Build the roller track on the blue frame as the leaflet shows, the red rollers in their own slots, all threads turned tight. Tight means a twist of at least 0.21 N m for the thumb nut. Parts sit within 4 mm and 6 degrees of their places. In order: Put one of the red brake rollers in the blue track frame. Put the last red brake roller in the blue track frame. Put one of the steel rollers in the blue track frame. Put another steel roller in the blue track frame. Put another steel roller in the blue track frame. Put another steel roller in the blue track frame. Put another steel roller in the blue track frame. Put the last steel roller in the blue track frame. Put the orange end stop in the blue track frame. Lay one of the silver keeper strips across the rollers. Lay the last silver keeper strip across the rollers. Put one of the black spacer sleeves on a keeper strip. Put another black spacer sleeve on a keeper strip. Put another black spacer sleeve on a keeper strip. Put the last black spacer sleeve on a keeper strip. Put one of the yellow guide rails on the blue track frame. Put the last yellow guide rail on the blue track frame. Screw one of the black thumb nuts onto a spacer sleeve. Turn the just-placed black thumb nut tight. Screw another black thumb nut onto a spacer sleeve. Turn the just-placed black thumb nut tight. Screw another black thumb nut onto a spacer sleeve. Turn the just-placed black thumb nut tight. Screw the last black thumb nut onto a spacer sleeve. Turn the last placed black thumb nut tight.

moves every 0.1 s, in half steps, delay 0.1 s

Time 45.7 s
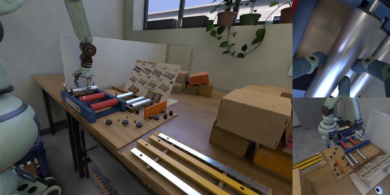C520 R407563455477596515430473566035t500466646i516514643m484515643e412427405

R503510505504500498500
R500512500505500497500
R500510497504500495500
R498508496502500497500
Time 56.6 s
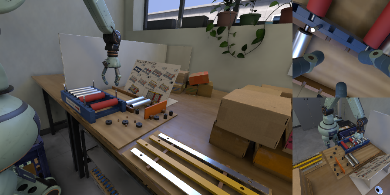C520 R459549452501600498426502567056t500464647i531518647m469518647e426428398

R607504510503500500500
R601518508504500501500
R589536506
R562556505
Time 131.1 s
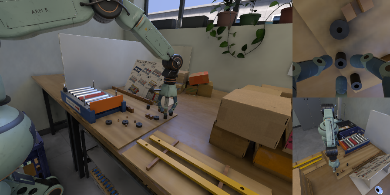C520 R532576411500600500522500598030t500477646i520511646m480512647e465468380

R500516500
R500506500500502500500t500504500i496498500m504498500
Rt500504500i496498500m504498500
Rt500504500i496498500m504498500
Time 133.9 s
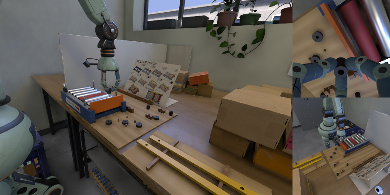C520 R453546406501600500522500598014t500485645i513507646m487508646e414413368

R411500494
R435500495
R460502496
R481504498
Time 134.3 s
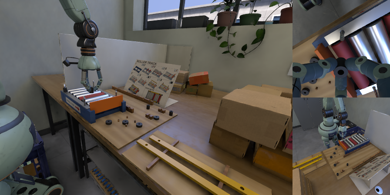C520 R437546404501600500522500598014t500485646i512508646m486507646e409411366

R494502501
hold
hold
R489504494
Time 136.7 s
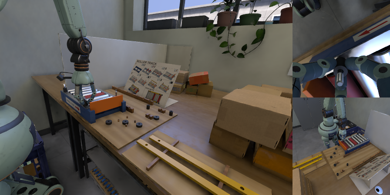C520 R430562403500600500522500598017t500483646i514508646m486508646e415418378

hold
Ri502501500m498501500
Rt500499500i502501500
Ri502501500m499501500
Rt500499501
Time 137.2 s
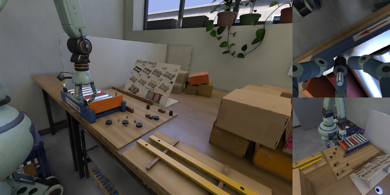C520 R430562403500600500522500598025t500479646i517510646m482510646e415418378

Ri502501501m499501501
hold
Rt500499500
R500496500
R500484500
R500468500
R502446501
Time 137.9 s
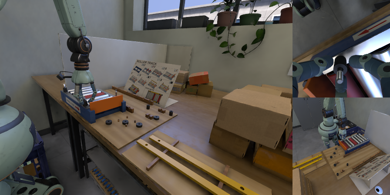C520 R430560403500600500522500598027t500478647i518511647m481511647e413416375

R511434506500498500500t500498500i502501500m498501500
R542454520500492500500
R574484535500486500500
R591500543499482502500
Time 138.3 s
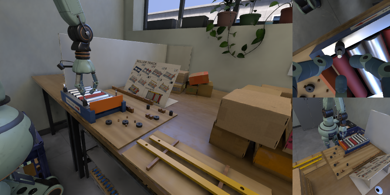C520 R436549405500600500518499598030t500477647i520511647m480511647e412413369

R594502543498482499500
R592500541500482497500
R592500541501482498500
R594500543500484500500
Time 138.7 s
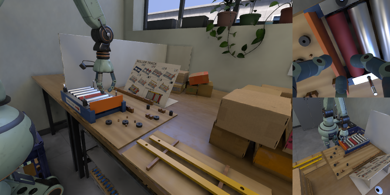C520 R456549415500600500504500600031t500476647i520512647m480512647e421419376

R591502543500484500500
R591502543501482498500
R590500540501482498500
R592500541501482498500
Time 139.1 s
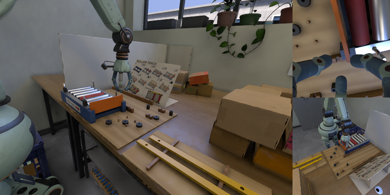C520 R476549424500600500491500600031t500476647i520512647m479512647e432428382

R594502543501484498500
R591502543501484498500
R588506541501482498500
R579526536501484498500
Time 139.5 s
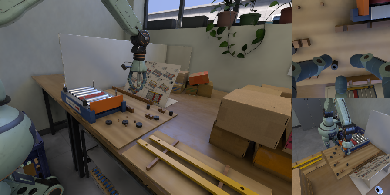C520 R496549433499600500478500598031t500476647i520512647m479512647e443441387

R565548530501488498500
R541564519501492498500
R521568509
R506556502
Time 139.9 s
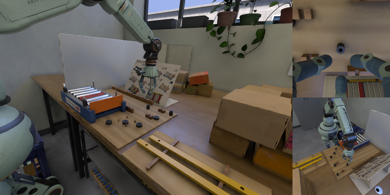C520 R509560438499600500470500595031t500476647i520512647m479512647e451455392

R500538500
R499518502
R500506500
hold
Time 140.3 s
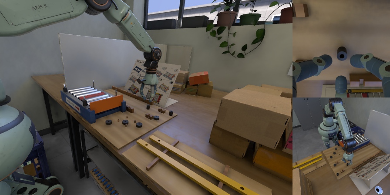C520 R509567438500600500470500595031t500476647i520512647m479512647e452458393

hold
R499512502
R499526502
R499538502
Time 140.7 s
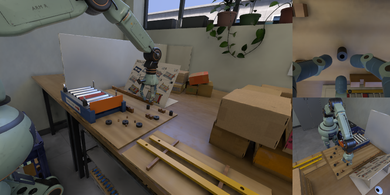C520 R509569438500600500470500595031t500476647i520512647m479512647e452460393

R500542500
R498536499
R498528499t500505500i495497500m505497500
R500516500
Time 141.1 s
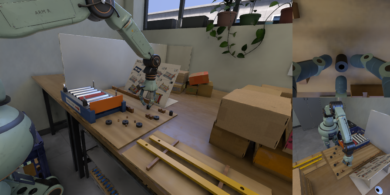C520 R509577438500600500470500595031t500476647i520512647m480512647e454464394

Rt500505500i495497500m505497500
Rt500505500i495497500m505497500
Rt500502499i497498498m504498498
Rt500506497i492496496m508496496
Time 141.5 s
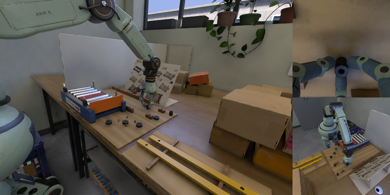C520 R509579438500600500470500595018t500483647i515508647m485508647e454465395

Rt500508496i489494494m511494494
R500498500t500509497
R500484500i489494495
R500464500t500507497
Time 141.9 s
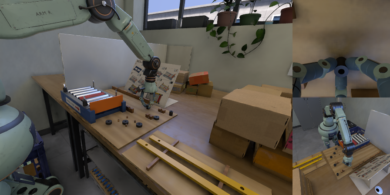C520 R509578438500600500470500595014t500485646i513508646m487507646e454464394

R500438500
R499418502
R492406504
R483402509
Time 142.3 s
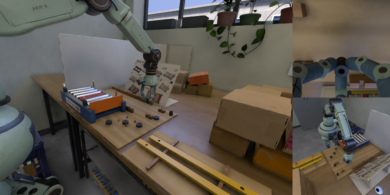C520 R508563439500600500470500595014t500485646i513508646m487507646e450454392

R458416521
R436434534
R418464543
R410484547
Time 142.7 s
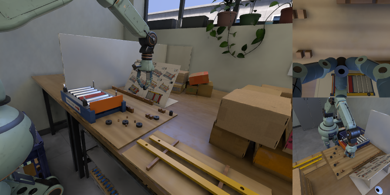C520 R498547444501600500470500595014t500485646i513508646m487507646e440443392

R407496547
R405500547
R405500547
R407500547
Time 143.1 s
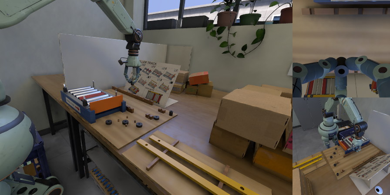C520 R477546455500600500470500595014t500485646i513508646m487507646e430438396

R407500547500500500500
R406500549
R406500549
R406502546
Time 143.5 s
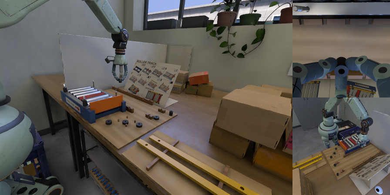C520 R457546465501600500470500596014t500485646i513508646m487507646e421437401

R406502546
R406500549
R406500549
R407500547
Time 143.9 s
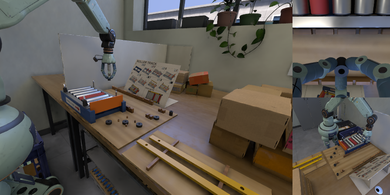C520 R439546474501600500470500596014t500485646i513508646m487507646e415438404

R413502544
R424500539
R444502530i489493494m510496496
R464504520
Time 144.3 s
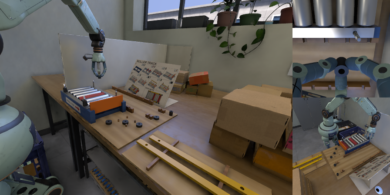C520 R418546485500600500470500596014t500485646i513508646m487507646e405441411

R484502508500500500500
R496500502
R500500500
hold
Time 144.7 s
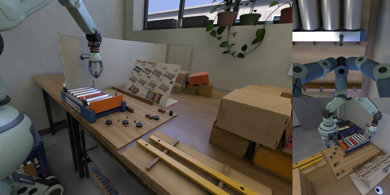C520 R415547487500600500470500596014t500485646i513508646m487507646e404442412

R500502497
R491504488
R483508479
R482510478
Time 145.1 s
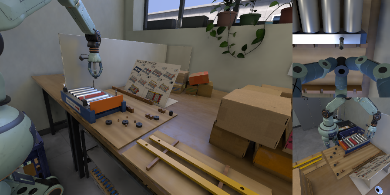C520 R413548484500600500471500596014t500485646i513507646m487507646e404441410

R484514482
R492516491
R498514496
R500512500
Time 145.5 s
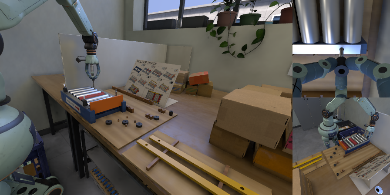C520 R411551482500600500470500596014t500485646i513507646m487507646e403440410

R500512500
hold
hold
hold
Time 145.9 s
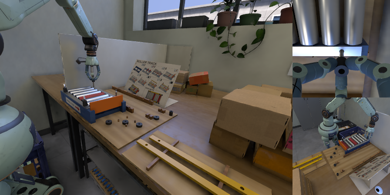C520 R411552482500600500470500596014t500485646i513507646m487507646e403441411

R500512500
R500524500
R502534501
R502540501
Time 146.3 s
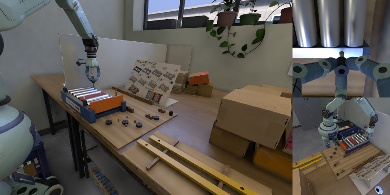C520 R411557482500600500470500596014t500485646i513507646m487507646e403443412

R500534500
R500526500t500506498i491495496m507497497
Rt500502499i497498499m502499499
Rt500499500i501501500m499501500
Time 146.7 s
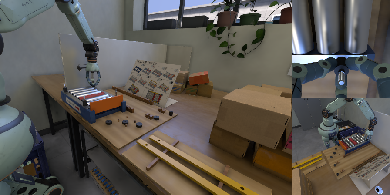C520 R411562482500600500470500596014t500485646i514507647m487507646e404446414

Rt500497500i503502500m497502500
Rt500496500i504502500m496502500
hold
Rm497502500
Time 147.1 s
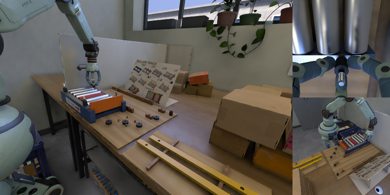C520 R411562482500600500470500596022t500481646i517509647m484509647e404446414

Rt500499500i501501500
Rt500499500
hold
Rt500499500
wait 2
R500484500
R500464500
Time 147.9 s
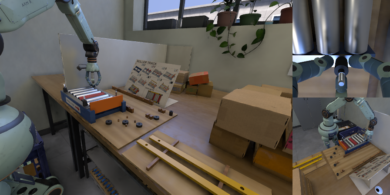C520 R411562482500600500470500596026t500479646i518510647m482511647e404445414

R508444496
R523436490500498500500t500498500i502501500m498501500
R554456476500496500500
R582484463499494502500
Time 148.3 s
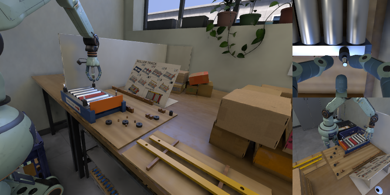C520 R415550480500600500469500595028t500478646i519511647m481511647e406438408

R597498457499494502500i501501500
R598502455500494500500
R597500457500494500500
R597500454498494499500
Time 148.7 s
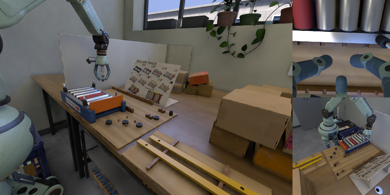C520 R435550471500600500465500594030t500477646i520512647m480512647e415436403

R600500454498494499500
R598500455
R597500457500496500500
R596500455500494500500
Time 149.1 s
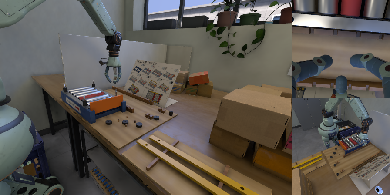C520 R454549462500600500462500593031t500477646i520512647m480512647e422436399

R596500455498494499500
R597500457500494497500
R598500455501494498500
R598500455500494500500
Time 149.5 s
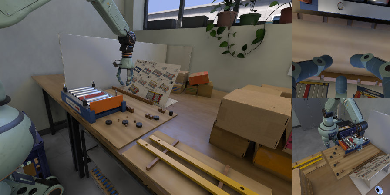C520 R478549451500600500457500590031t500477646i520512647m480512647e434439394

R598500455500494500500
R597500457498494499500
R597500457498494499500
R597500457501496498500
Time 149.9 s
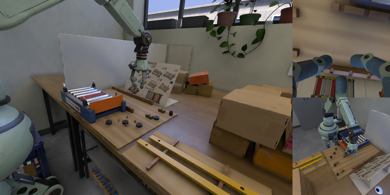C520 R500549441500600500453500588031t500477646i520512647m480512647e445446390

R598500455501496498500
R596500455500494500500
R596502455500494500500
R596506455500494497500
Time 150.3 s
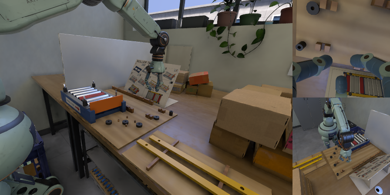C520 R521549431499600500449500586031t500477646i520512647m480512647e456456386

R590520459
R577540466501496498500
R553562478
R527572488
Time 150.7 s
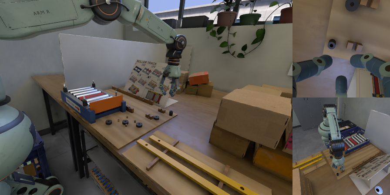C520 R539555423500600500446500584031t500477646i520512647m480512647e465474383

R511562496
R503542500
R500522500
hold
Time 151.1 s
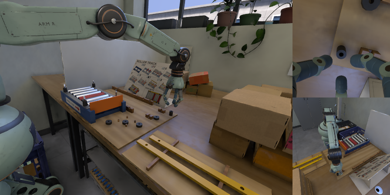C520 R541567422500600500446500584031t500477646i520512647m480512647e467481383

hold
hold
R499512502
R499526502
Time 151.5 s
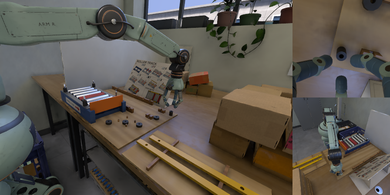C520 R541567422500600500446500584031t500477646i520512647m480512647e467481383

R500538500
R502540501
R500538500
R500530500t500505500i495497500m504497500
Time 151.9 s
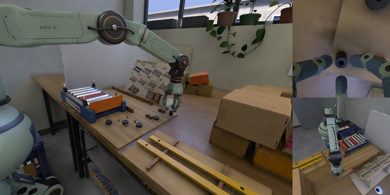C520 R541576422500600500446500584031t500477646i520512647m480512647e468487383

R500516500
Ri495497500m504497500
Rt500505500i495497500m505498500
Rt500502500i498499499m502499500
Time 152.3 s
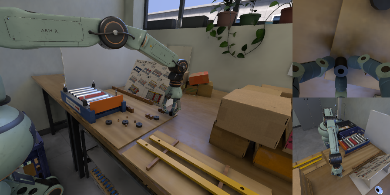C520 R541579422500600500446500584021t500482646i516509647m484509647e468488383

Rt500503499i495497498m505497498
Rt500506497i491495495m509495495
R500496500t500508496i488493494m511494494
R500484500
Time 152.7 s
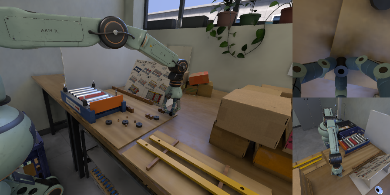C520 R541578422500600500446500584015t500484646i513508646m487507646e468488383

R500466500i490494495
R500440500
R500420500499500502500
R492406501
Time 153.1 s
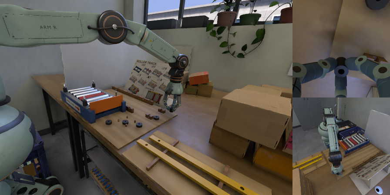C520 R541568422500600500446500584014t500484646i513507646m487507646e467480383

R481404505
R456414511
R431434517
R412460522
